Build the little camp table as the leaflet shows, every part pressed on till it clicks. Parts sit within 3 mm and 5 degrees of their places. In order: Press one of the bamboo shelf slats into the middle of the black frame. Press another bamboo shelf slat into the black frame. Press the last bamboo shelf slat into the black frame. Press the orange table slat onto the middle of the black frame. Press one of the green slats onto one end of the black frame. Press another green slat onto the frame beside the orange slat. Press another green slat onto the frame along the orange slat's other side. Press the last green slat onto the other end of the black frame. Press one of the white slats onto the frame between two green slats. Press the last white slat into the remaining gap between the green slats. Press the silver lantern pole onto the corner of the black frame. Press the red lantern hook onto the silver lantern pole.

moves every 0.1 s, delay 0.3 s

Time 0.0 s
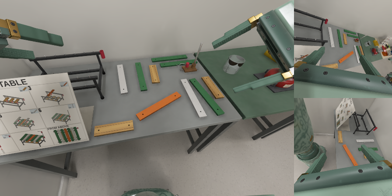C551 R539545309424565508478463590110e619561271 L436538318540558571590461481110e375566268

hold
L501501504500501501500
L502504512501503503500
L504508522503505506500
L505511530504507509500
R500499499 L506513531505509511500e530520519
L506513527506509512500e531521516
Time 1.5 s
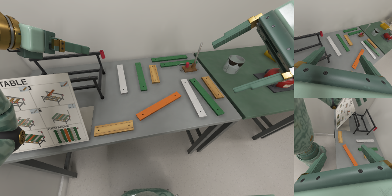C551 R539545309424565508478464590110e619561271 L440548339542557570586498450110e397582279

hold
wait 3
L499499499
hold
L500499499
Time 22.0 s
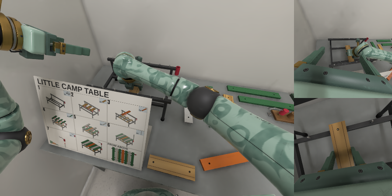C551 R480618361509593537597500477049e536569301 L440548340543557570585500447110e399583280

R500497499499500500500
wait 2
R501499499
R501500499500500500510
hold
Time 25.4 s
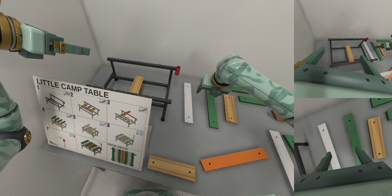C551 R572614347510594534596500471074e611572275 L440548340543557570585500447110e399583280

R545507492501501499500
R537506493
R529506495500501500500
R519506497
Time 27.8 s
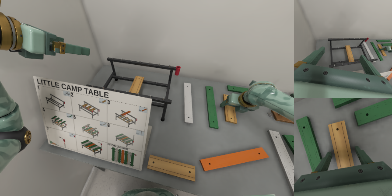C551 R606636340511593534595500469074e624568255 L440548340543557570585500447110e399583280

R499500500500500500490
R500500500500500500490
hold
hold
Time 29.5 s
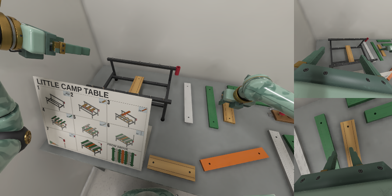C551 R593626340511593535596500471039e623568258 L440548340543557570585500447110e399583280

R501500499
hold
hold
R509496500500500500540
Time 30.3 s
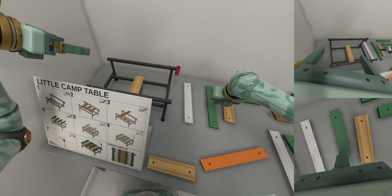C551 R583622340510593535596500473012e620570262 L440548340543557570585500447110e399583280

R533499501500503501500
R522505501
R511510500500501500500
R504509500
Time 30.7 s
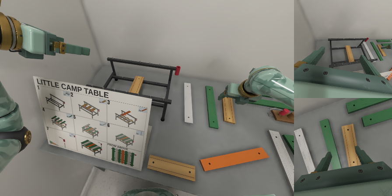C551 R598619340511593534596500471074e625563257 L440548340543557570585500447110e399583280

R501505500
R500502500
hold
hold
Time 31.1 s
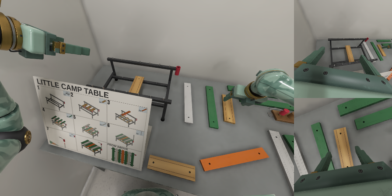C551 R604622340511593534595500469074e626562255 L440548340543557570585500447110e399583280

hold
R499510499
R499521499500501500500
R500523499
R500519499
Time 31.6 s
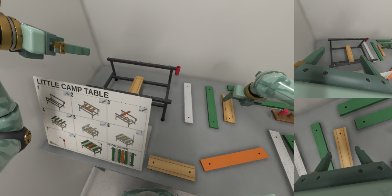C551 R604623340511593534595500469074e626563255 L440548340543557570585500447110e399583280

R500514499
R500509500
R499504500
R500501500
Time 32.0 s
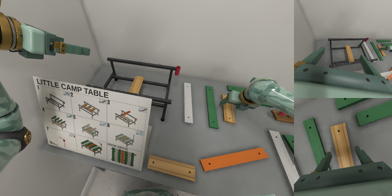C551 R604632340511593534595500468074e624567255 L440548340543557570585500447110e399583280

hold
R500499499500500500460
R500499499500500500460
R500499500500500500460
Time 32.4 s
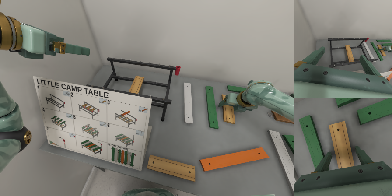C551 R604635340511593534595500468074e624568256 L440548340543557570585500447110e399583280

R500499500500500500490
R500499500500500500490
R500499500500500500490
hold
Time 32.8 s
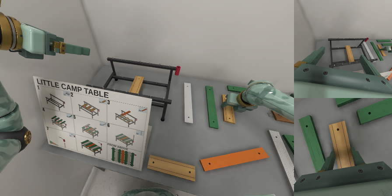C551 R604635340511593534595500468049e624568256 L440548340543557570585500447110e399583280

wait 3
R500492499
R499484499
R490482498500499500500
R479483498500498500500
R466484498500497500500
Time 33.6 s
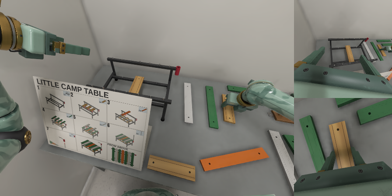C551 R604634340511593534595500468049e624567256 L440548340543557570585500447110e399583280

R456484499500497500500
R451484502500497500500
R450485504
R449486505500498500500
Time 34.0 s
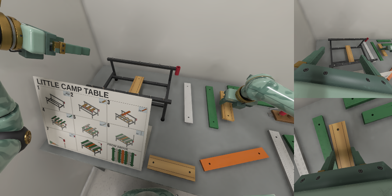C551 R595626340510593534596500471049e624567257 L440548340543557570585500447110e399583280

R450486506500498500500
R449485506500498500500
R450486507500498501500
R450487508
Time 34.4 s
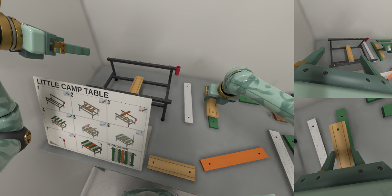C551 R570619342509593535597500475049e613574271 L440548340543557570585500448110e399583280

R450486509500499500500e462505531
R450487510500499500500
R450488510
R450488510
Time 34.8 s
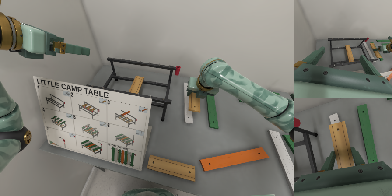C551 R550614345508593535597500477049e602575282 L440548340543557570585500448110e399583280

R450489510
R452491510
R457494509
R465498507
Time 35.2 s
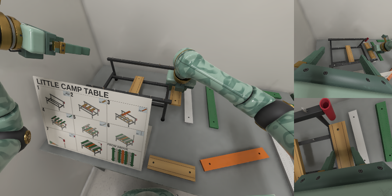C551 R528608350508593535597500477049e584575295 L440548340543557570585500448110e399583280

R474502505e473501503
R485506503500500501500
R495510501
R500509500
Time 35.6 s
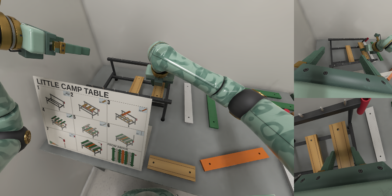C551 R508606354508593535597500477049e564572302 L440548340543557570585500448110e399583280

R500505499
hold
hold
R501499500
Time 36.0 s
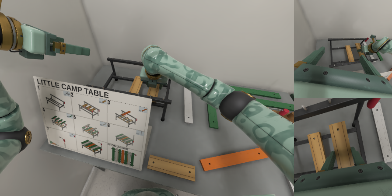C551 R505610355508593535597500477049e562574301 L440548340543557570585500447110e399583280

hold
hold
hold
R500503499500501499500
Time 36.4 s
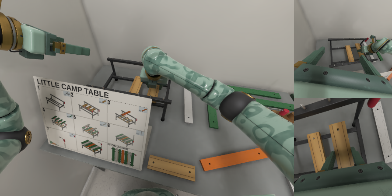C551 R505610355508593535597500477049e562574301 L440548340543557570585500447110e399583280

R499507499
R499508499500500499500
R500507499
R500505499
R500505500
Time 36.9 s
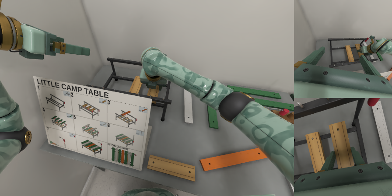C551 R505612355509593535597500476049e562575301 L440548340543557570585500447110e399583280

R500506500
R500508499
R501511500
R501511500
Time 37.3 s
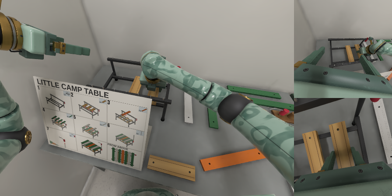C551 R505615355509593535597499477049e561576300 L440548340543557570585500447110e399583280

R501514500
R501517500
R501517500
hold
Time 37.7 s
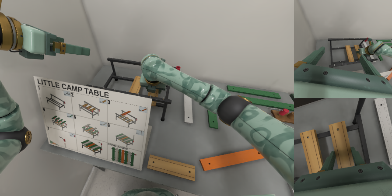C551 R505617355509593536597500477049e562577300 L440548340543557570585500447110e399583280

R501515500497501500500
hold
hold
R501509500
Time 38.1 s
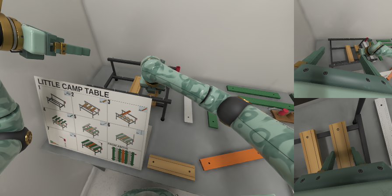C551 R505618356509592537597499477049e561578300 L440548340543557570585500447110e399584281

R501503500
R501500500
R501497500
hold
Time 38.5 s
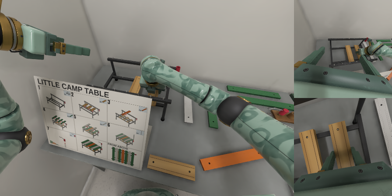C551 R505618355510593536597499477049e561577299 L440548340543557570585500447110e399583280

hold
hold
R500499499
R500500499500501500510
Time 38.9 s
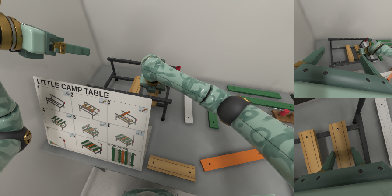C551 R505618355509593535597499477049e562577299 L440548340543557570585500447110e399583280

R500500499
hold
hold
L502500499500500500464
R500495499 L509500498499502501500
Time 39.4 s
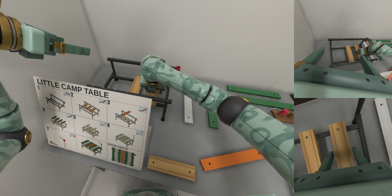C551 R505618355509593535597499477059e561577299 L440548340543557570585500447110e399583280

R500491499 L517500498497505502500
R501488500 L528501497494507504500
R502486500500499500500 L538503495493509505500e506483517
R508485499501497500500 L545506495493512506500e515485519
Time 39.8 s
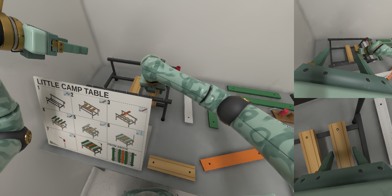C551 R505617355510593535597499476059e561577299 L442548340544558569584500446074e399583280

R517485498503494499500 L548509495493513506500e520487519
R528482498505490499500 L548510496493513506500e524490518
R537481497507488499500 L545510497494513505500e527492516
R541480496508486500500 L540508498496512504500e526494513
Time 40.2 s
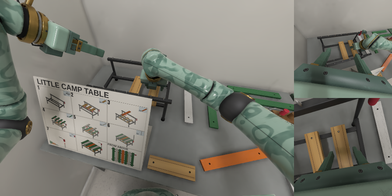C551 R506611355509593535598499478059e563575300 L458550338548567557576501435074e402576287

R542480495508485500500 L533507498497510504500e523496510
R542480494508486500500 L524505499497507503500e518496507
R541480493509487501500 L516504499498505502500e513497505
R538481492510487501500 L508501499e507499502
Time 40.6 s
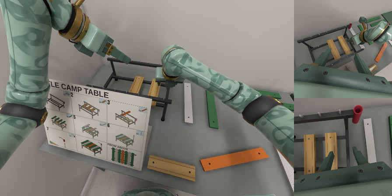C551 R521603354502589546600500496059e581574296 L477554337551576540562500422074e413571294

R534482491510488502500
R526485491509490502500
R519488492507492502500 L500500499
R513491495505494501500 L500500500
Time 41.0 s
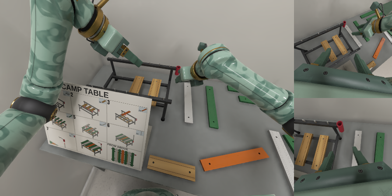C551 R539594351490582557599500517059e603572283 L485556337551579534556500417074e418570296

R509494496504495501500
hold
R501499499500499500500 L500500499500500501500
R500500500
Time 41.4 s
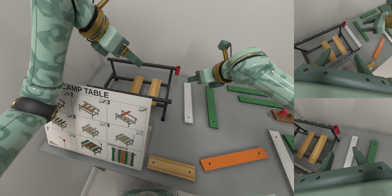C551 R548589348480574564595500530059e615569272 L485556337551579534556500417074e419570296

hold
L500499500
Le494496500
Le487492501
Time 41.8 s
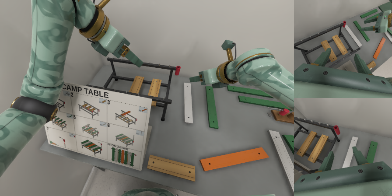C551 R550588347478573564595500533059e617568269 L485556337551579534556500417074e419570297

Le487492500
hold
hold
hold
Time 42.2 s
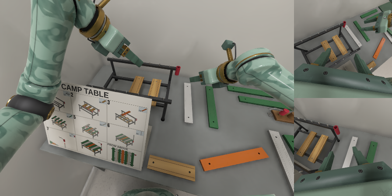C551 R550588347478573564595500533059e617568270 L485556337551579534556500417074e416568297

hold
L502498493500503500500
L504495486499507501500
L507493479499510501500
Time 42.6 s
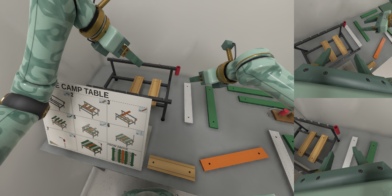C551 R550588347478573564595500532059e617568270 L485556337551579534556500417074e414567297

L509492472499514502500
L510493465499516502500
L509494461499517502500
L508498457499518501500e499497501
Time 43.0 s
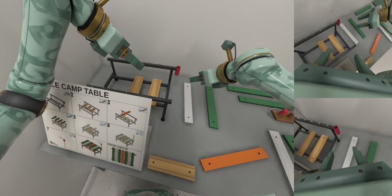C551 R550588347478573564595500533059e617568270 L488554330553580527545500411074e414565297

L506503454499518501500e500503499
L505510452500517500500e499510496
L504517451500516500500e499516494
L504524453499514500500e502523491
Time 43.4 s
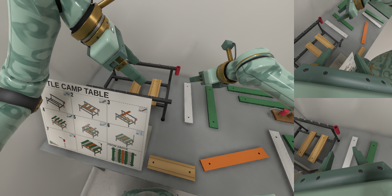C551 R550588347478573564595500533059e617568270 L491553312556582512521500402074e412561298

L505530456499512500500e504529489
L507535461499511501500e508532486
L510538466499509502500e512534484
L514540471500507503500
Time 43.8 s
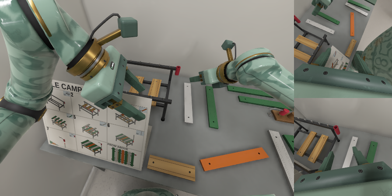C551 R550588347478573564595500533059e617568270 L493561291558582500498501400074e412568296

L517543475501507504500
L516535484501505504500
L508517493
L502504498500500501500
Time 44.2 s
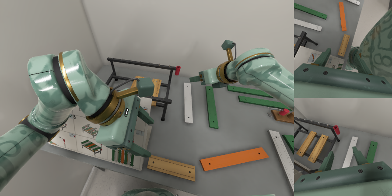C551 R550588347478573564595500532059e617568270 L498579277554584492485500401074e417583289

hold
hold
hold
L493494506500499501500
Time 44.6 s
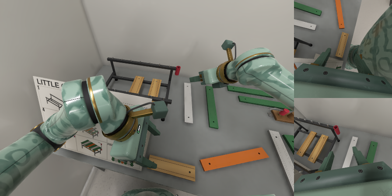C551 R550588347478573564595500532059e617568270 L502586274552585491482500402074e421589285

L489489512500496503500
L497489516501492505500
L510492516501490507500e513476520
L521502510500489507500
L525513503500490506500
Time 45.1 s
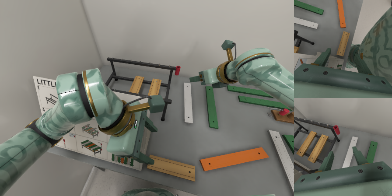C551 R550588347478573564595500533059e617568270 L499583278549587493487500401074e419582290

L519514499500492505500
L512512497500494503500
L506506497501496501500
hold
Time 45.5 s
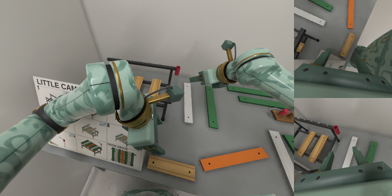C551 R550588347478573564595500532059e617568270 L508586281540592500502499400074e429578294

hold
L500500500
hold
Le494491505
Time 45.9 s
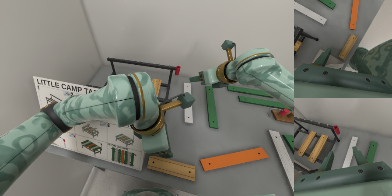C551 R550588347478573564595500532059e617568270 L510588281538592503507500400074e431578294

Le488478511
Le485471513
Le486468513
Le487466512
